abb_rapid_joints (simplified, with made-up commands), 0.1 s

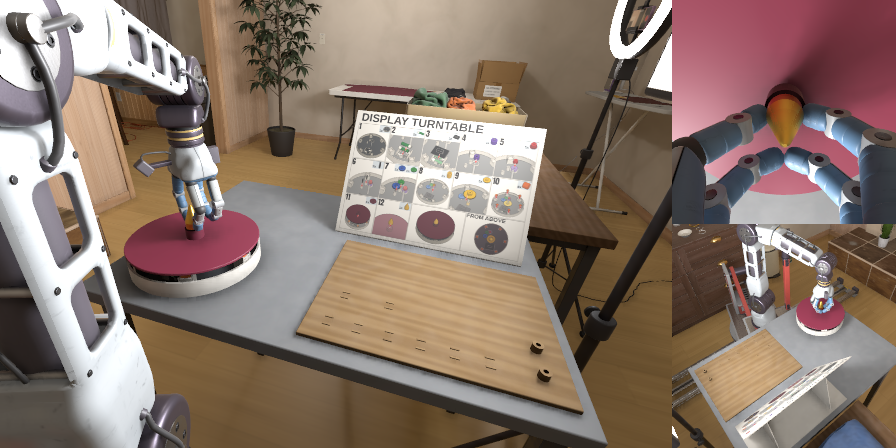R joints -38 -5 111 -2 73 -39, 600 228 851, 3 -1 -100, 21 98 0, 23, tips 19 -18 146, 18 20 146, -18 7 142, -18 -8 142. Torso joints 62. Base. Camera 246 -306 1168, 75 47 -48, 55 -83 5
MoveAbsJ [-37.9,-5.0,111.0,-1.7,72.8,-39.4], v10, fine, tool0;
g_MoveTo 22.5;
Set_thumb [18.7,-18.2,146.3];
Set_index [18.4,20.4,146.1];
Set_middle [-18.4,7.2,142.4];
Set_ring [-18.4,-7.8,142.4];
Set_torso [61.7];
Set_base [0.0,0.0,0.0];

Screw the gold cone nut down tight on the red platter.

MoveAbsJ [-37.6,-5.6,111.5,-2.1,73.8,-9.3], v60, fine, tool0;
g_MoveTo 8.0;
Set_thumb [18.7,-9.4,143.3];
Set_index [18.4,7.4,141.7];
Set_middle [-18.4,6.2,142.0];
Set_ring [-18.4,-7.4,141.9];
Set_base [0.0,-0.2,0.0];
